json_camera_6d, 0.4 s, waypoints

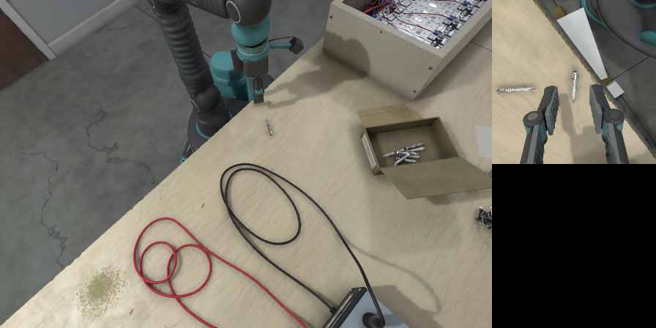R 27 -184 685, 9 43 90, -19 -88 44, 33. Camera 592, -10 -43 -90
{"arm": {"position": [0.027, -0.184, 0.685], "rotation": [-0.978, 0.210, -0.001, -0.189, -0.879, 0.437], "gripper": 0.033}}

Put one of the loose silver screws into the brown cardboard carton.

{"arm": {"position": [0.044, -0.179, 0.699], "rotation": [-0.988, 0.149, 0.035, -0.119, -0.891, 0.438], "gripper": 0.033}}
